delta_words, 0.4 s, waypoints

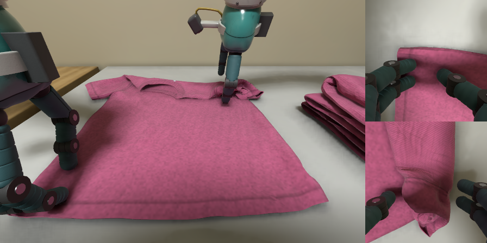R 97 120 331, 5 94 33, 17 -33 93, 74, tips 0 -46 145, 12 45 147, -12 45 146. L -136 140 104, 0 100 -4, -9 4 100, 25, tips 0 22 145, 12 -20 147, -12 -21 147. Base. Head 0 34. Camera 158, 0 56 83, 100 0 0

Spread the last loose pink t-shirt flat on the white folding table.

R right 4 down 1 away 27 tipaway 0 open 1t500500500i500501500m500500500 L down 1 tipaway 0 open 1t500501501i500500500m500501500
